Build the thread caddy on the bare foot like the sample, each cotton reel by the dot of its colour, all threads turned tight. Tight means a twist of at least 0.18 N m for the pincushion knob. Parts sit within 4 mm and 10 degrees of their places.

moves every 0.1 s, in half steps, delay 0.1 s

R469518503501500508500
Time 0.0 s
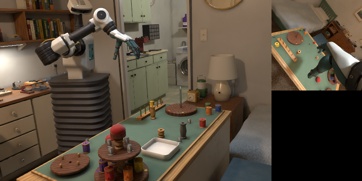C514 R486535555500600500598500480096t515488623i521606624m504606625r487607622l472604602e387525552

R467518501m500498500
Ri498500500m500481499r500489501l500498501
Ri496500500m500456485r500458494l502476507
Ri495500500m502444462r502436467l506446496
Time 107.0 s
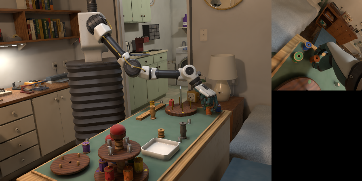C514 R590612565500600500583500444024t515527625i524567625m506566626r490540566l478539560e490557594

Rt500500499i500498500m500500499
Rt500505499i499499500m500497499
Rt501510497i499497499m500496498r500500498l501500498
R497502497t501514497i499496499m500494498r500500497
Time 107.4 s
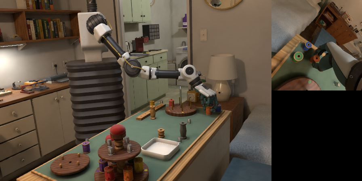C514 R590612565500600500583500444023t515528624i524567625m506565626r490540566l478539559e490557594

R497496497t501512497i499495499l501501497
R497484497m500494498r500500497
R486470494500498500500i499494498r500500497l501500498
R466460492l500500498
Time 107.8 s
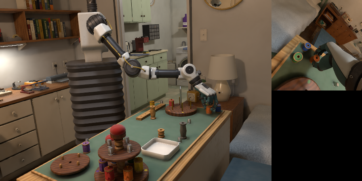C514 R590609565501600500583500444022t515529624i524567625m506565625r490540562l479540556e489557593

R440452489501496502500r500500497l500500498
R421442487501494502500
R404438488500492500500t500511497r500501497l500501498
R394440495502492499500
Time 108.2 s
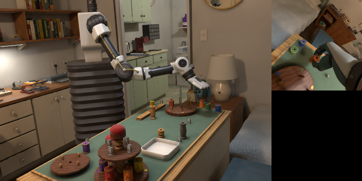C514 R576597564500600499585499447022t515529624i524566625m506565625r490540559l478540554e474561582

R388448511502492501500
R387460528501490502500r500501498l500501498
R393474539501490502500
R404488542501492502500
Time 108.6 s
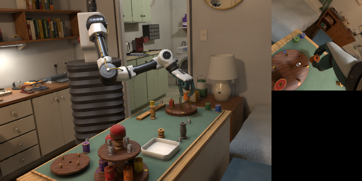C514 R555589569500600499588499453022t515529624i524566625m506565625r490542557l478542552e453558566

R425496534
R446504523500496500500r500502499
R466508511
hold
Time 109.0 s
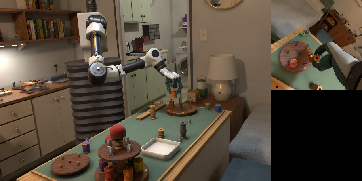C514 R544588576500600499589500455022t515529624i524566625m506565625r490543556l478542551e443557563

hold
hold
hold
hold
hold
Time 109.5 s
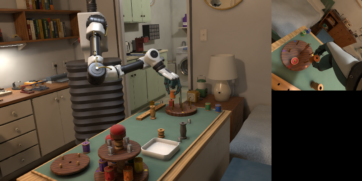C514 R544589576500600499589500455022t515529624i524566625m506565625r490543556l478542551e443557563

hold
R494516502502500499500
R490528509503500497500
R490534509
R492530502
R497532497
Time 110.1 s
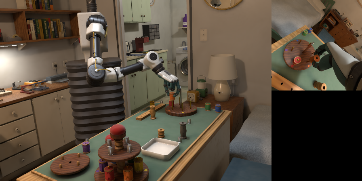C514 R543593578501600501589500455022t515529624i524566625m506565625r490543556l478542551e441561568

R498536494
R498546494
R496554495
R497548497
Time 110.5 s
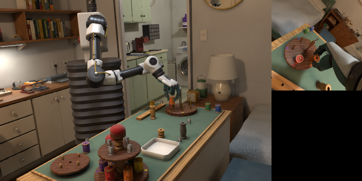C514 R543600578501600501589500455022t515529624i524566625m506565625r490543556l478542551e439564573

R497534497t501508498i500496499m500495498
R499516496t500503500i500499500m500498500
R496508495t500499500i500501500m500501500
Rt500497500i500503500m500504500
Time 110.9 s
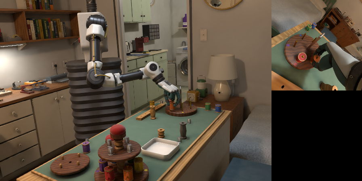C514 R543606578501600501589500455023t515528625i524567625m506565626r490543556l478542551e439566576

Rt500495500i500505500m500505500
Rt500493499i500507500m500507499r500498504l501498503
Rt500495500i500503500m500504500l500499503
Rr500498507l500499504
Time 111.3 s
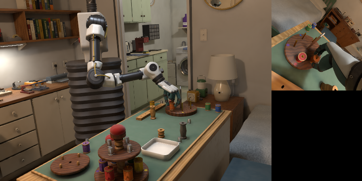C514 R543606578501600501589500455035t515522624i524573625m506571625r490542557l478541552e439566576

Rr500499504l500499502
Rl501498504
Rr500500502
Rl501499504
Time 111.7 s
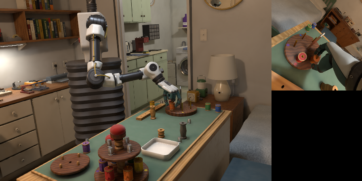C514 R543606578501600501589500455037t515521625i524572625m506572626r490541562l478539557e439566576

Rr500500502l500500502
Rr500500502
R498496494
R498484494r500499501
R500468494i500501500m500501500
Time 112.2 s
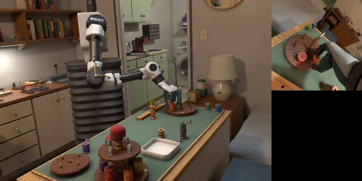C514 R543605578501600501589500455037t515521625i524572625m506572626r490541565l478539559e439565575

R504458493500498500500
R519452488496492501500
R538450480494484502500
R561450475490476503500
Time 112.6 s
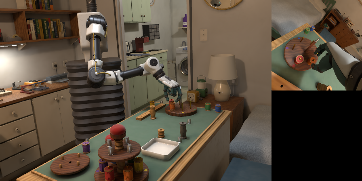C514 R546597577500600499591499458038t515521625i524573625m506573626r490540566l478539559e444562570

R582450467489468504500
R595456469487464504500
R598464472487462504500
R597482483486462502500
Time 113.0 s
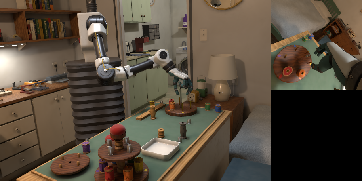C514 R562587572498600492598500478038t515521625i524573625m506573626r490540566l478539559e462559570

R597500489485460500500
R598520499485460498500
R599540507485462498500
R593552516485464498500
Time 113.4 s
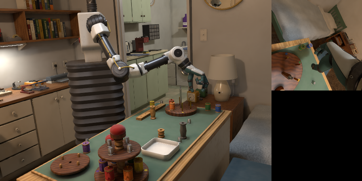C514 R582588571501598482600500504038t515521625i524573625m506573626r490540566l478539559e480558582

R583556518487468498500
R570552516488472495500
R556546512490478495500
R540538509493482496500
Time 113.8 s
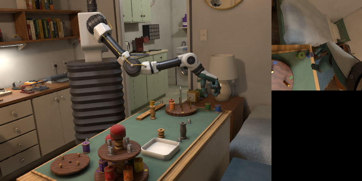C514 R598597574506597475597500525038t515521625i524573625m506573626r490540566l478539559e494553593

R525530505495488497500
R511522503
hold
hold
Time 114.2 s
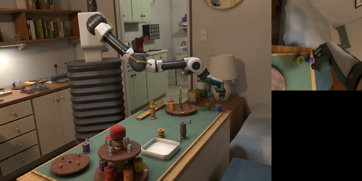C514 R604602576509596472595500532038t515521625i524573625m506573626r490540566l478539559e499550596

hold
R496504495500500500500
hold
R497502497
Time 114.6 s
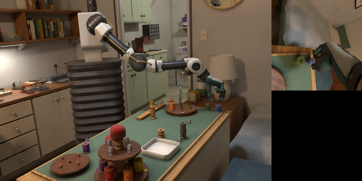C514 R604602575509596472595500532038t515521625i524573625m506573626r490540566l478539559e499550596

hold
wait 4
R495502497
hold
hold
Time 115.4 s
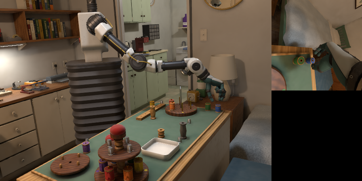C514 R603602575509596472595500532038t515521625i524573625m506573626r490540566l478539559e498550596

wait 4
R500516494
R505532488
R504542486
R504542484t500506500i500496500m500494500
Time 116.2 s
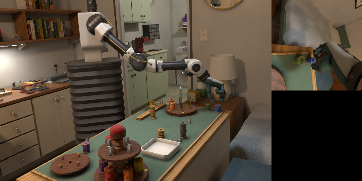C514 R604606574509596472595500532038t515521625i524573625m506573626r490540566l478539559e501547597

R500536487
R499526490i500496500m500494500
Rt500505500i500496501m500494500
Rt500505500i500496501m500494500
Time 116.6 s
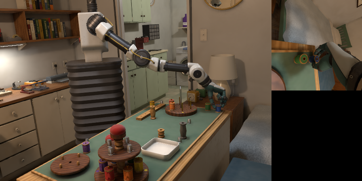C514 R605612572509596472595500532027t515526625i524569625m506567626r490540566l478539559e505544598

Rt500500499i500495500m500499500
R495502497t500499499i500493499m500500499
Rt500503499i500497499m500497499
Rt501509498i499497499m500495498
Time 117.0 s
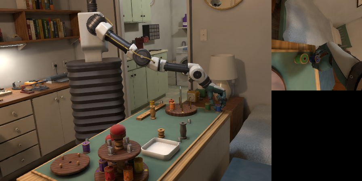C514 R605612572509596472595500532025t515525624i524564626m506566626r490540566l478539559e505543598

Rt501513498i499497499m500494498r500500497l501501498
R495494497t501509499i499498500m500496499
R495482497t501509498i499497499r500500497l501500497
R488470493500504500500t501510498i499495499m500494498r500500497l500500498
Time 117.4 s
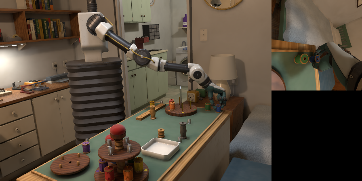C514 R605612572509596472595500532023t515527625i524565626m506565626r490540563l479540557e504544597

R476460489500508500500r500500497l500500498
R458454486500514500500r500500497l500500498
R444450488500516500500t500511498r500500497l501501498
R430452503500518500500t500512497m500493497l501501498
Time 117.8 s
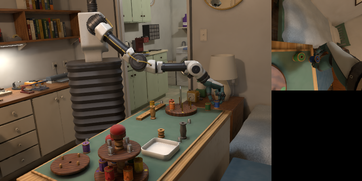C514 R600603571508596471597500526022t515527625i524565626m506565626r491540560l479539555e493553592

R420452527500518500500t501514496i499494498r500501498l500501498
R415456549500518500500l500500498
R417462563500516500500r499501498l500500498
R422470568500514500500t501513497r499501499l500501498
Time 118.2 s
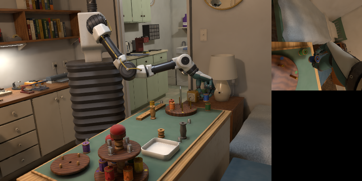C514 R585594577505595470599500515022t515528624i524565625m507565625r491541558l479540552e478563591

R433478560501512502500
R446486548501510502500r500502499
R462494533
R476502518501504502500
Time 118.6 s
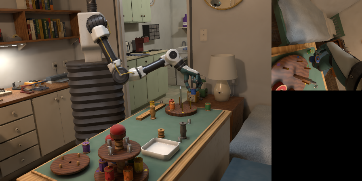C514 R573589589503595470600500507022t515528625i523564625m507565625r490542556l478542551e470569597

R489504505
hold
hold
hold
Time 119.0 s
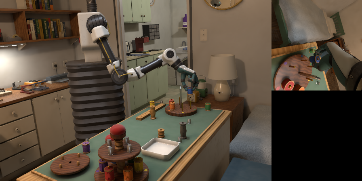C514 R571589591501595470600500506022t515528625i523564625m507565625r490543556l478542551e470569599

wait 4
Rt500513497i500496499m499492497
hold
R499502496
hold
hold
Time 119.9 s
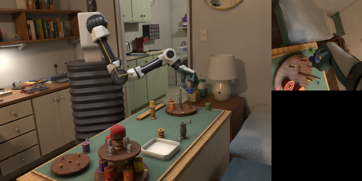C514 R571589591501595470600500506021t515528625i524564625m506565626r490543556l478542551e470569599

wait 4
R493516496503500497500
R489528499507500496500
R487534498
R493530498
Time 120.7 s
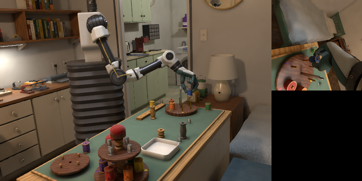C514 R570593591503596473600499506021t515528625i524564625m506565626r490543556l478542551e467570598

R495532497502500499500
R497536497
R497552497
R499558496
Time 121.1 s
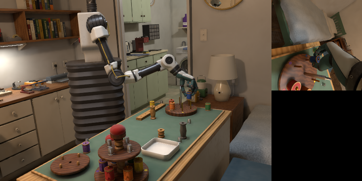C514 R569600591503596473600498506021t515528625i524564625m506565626r490543556l478542551e465571599

R499548496
R497532497t500509498i499498500m500493498
R497516497t500503499i500499500m500498499
Rt500499500i500501500m500501500
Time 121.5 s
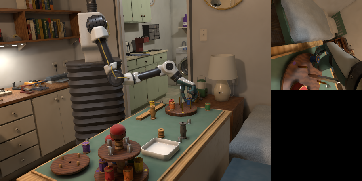C514 R569607592503596473600499506022t515528625i524564626m506565626r490543556l478542551e464571600

Rt500497500i500503500m500503500
R499502496t500495500i500505500m500505500
Rt500493500i500507500m500507500r500500503l500500503
Rt500496500m500505500r500499504l500499503
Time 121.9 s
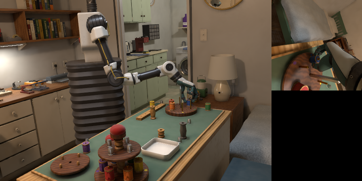C514 R569607592503596473600498506032t515523625i524569625m506570626r490543557l478542551e464571600

Rr500498507l501498506
Rr500499504l500499503
Rr500501504
Rr500500502l500500502
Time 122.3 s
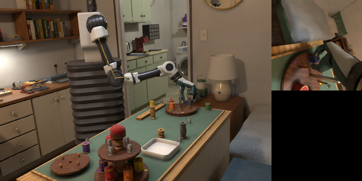C514 R570607592503596473600498506037t515521625i524572625m506573626r490541563l478540556e464571600

Rr500500502
hold
Rr500499501l500500502
Rr500499501
hold
R499496496r500500501l501499501
R497484497
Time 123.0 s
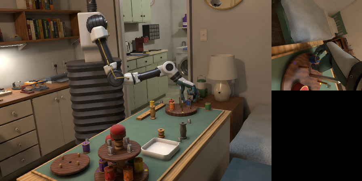C514 R570607592503596473600498506037t515521625i524572625m506573626r490540565l478540559e464571600

R499470496i500501500
R503458495
R514452490504504501500
R530452482511510501500
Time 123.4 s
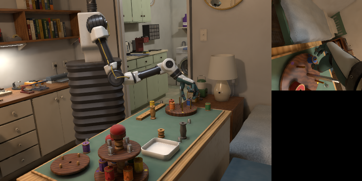C514 R570600591503596474600498506037t515521625i524573625m506573626r490540566l479539560e466570598

R549460475517516501500
R563474468521520500500
R569494466523522499500
R569514466523522499500
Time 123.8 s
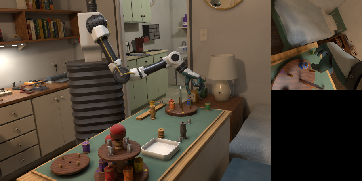C514 R580593587500599484600499495037t515521625i524573625m506573626r490540566l479539560e479564595

R558530470520520498500
R545534476516516497500
R532534482511510496500
R521528487508506498500
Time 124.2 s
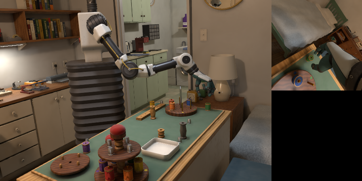C514 R591598583499600497598500482037t515521625i524573625m506573626r490540566l479539560e488559595

R510520493504504499500
hold
hold
hold
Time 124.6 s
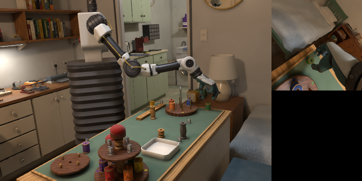C514 R594601582500600500598500480037t515521625i524573625m506573626r490540566l479539560e489558596

hold
R496504495
hold
hold
hold
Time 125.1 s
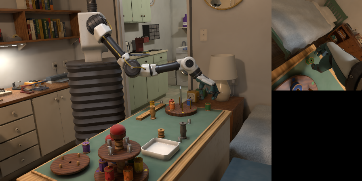C514 R594601582500600500598500480037t515521625i524573625m506573626r490540566l479539560e489558596

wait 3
R498518499502500499500
R498534501
R497546503
R498544501t500506500i499495500m500494500
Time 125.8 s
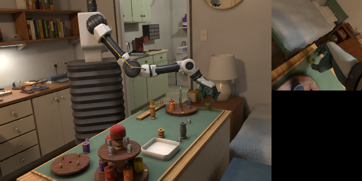C514 R594606583500600500598500480037t515521625i524573625m506573626r490540566l479539560e489558597

R498536499
R497526497t500506500i500495500m500494500
R497514497t500505500i500495500m500494500
Rt500505500i500495500m500494500
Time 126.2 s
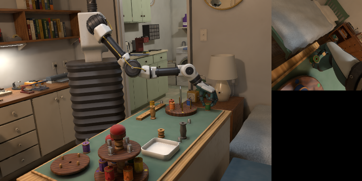C514 R594612583500600500598500480025t515527625i524567626m506567626r490540566l479539560e490558598

Rt500500499i500494500m500499499
Rt500504498i500499499m500498498
Rt501510498i499498499m500496498r500500498l500501498
Rt501513497i499497498m500495498r500500497l500500497
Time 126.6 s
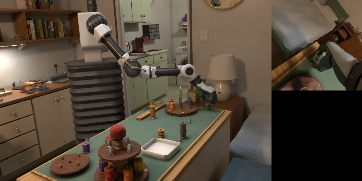C514 R594612583500600500598500480023t515527624i524565625m506565625r490540566l479539560e490558598

Rt501510498i499497499m500496499
Ri500496499r500500497l501500497
Rr500500497
Rm500495498l501501498
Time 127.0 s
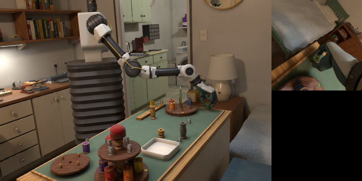C514 R594612583500600500598500480022t515528624i524566625m506565626r490540562l479539556e490558598

Ri499495499r500500497l500500498
hold
Rr499500497l500500498
Rl500501498
Rr500501498
